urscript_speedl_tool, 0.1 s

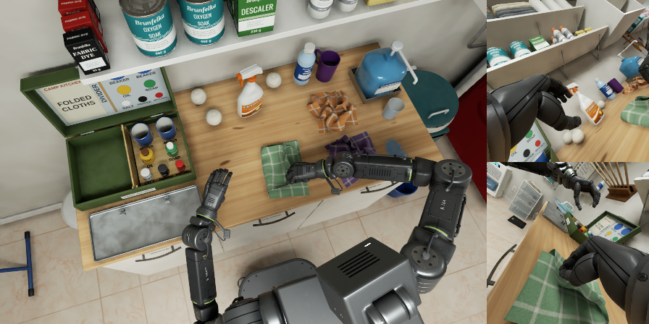R 177 1123 369, -35 94 -1, -94 -35 0, 0, tips 12 31 103, 17 37 103, 5 40 106, -11 38 103, -23 40 92. L -43 1006 334, 30 58 76, -21 82 -54, 38, tips 13 -14 104, 18 -65 105, 3 -65 105, -11 -65 102, -24 -66 92. Base. Camera 2077, 1 93 37, 100 -1 0

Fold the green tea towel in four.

speedl(in_tool([0.021, -0.046, 0.018, -0.18, 0.06, -0.13]), a=5) # right
rq_move(255) # right
set_thumb([0.000, 0.000, 0.000]) # right
set_index([0.000, 0.000, 0.000]) # right
set_middle([0.000, 0.000, 0.000]) # right
set_ring([0.000, 0.000, 0.000]) # right
set_little([0.000, 0.000, 0.000]) # right
speedl(in_tool([0.000, 0.000, 0.000, 0.00, 0.00, 0.00]), a=5) # left
rq_move(133) # left
set_thumb([0.000, 0.000, 0.000]) # left
set_index([0.000, 0.000, 0.000]) # left
set_middle([0.000, 0.000, 0.000]) # left
set_ring([0.000, 0.000, 0.000]) # left
set_little([0.000, 0.000, 0.000]) # left
set_base([0.000, 0.000, 0.00])
